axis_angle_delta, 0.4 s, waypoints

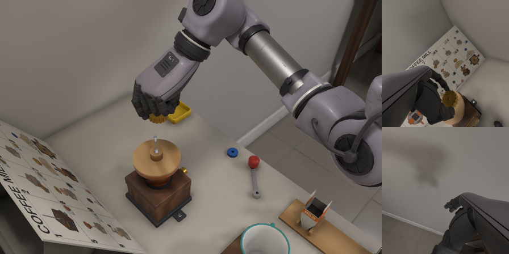R 487 -386 1170, 0 0 -100, 100 0 0, 96, tips 15 -12 123, 26 105 124, 5 106 125, -16 106 122, -40 102 103. L 380 402 991, 1 0 -100, -3 -100 0, 21, tips 14 -22 124, 23 -71 125, 5 -45 63, -12 -42 56, -28 -39 51. Base. Camera -80 621 1455, 60 -38 -70, -52 -85 2

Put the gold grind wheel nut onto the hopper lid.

right position: 0.0 0.0 0.0
left position: -3.3 2.3 -0.4; rotation: -0.01 0.05 1.00 12.6; gripper: 0.6; thumb: 0.2 -1.1 -0.2; index: -0.1 1.1 -0.3; middle: 0.0 0.0 0.0; ring: 0.0 0.0 0.0; little: 0.0 0.0 0.0
base: 0.0 0.0 0.0
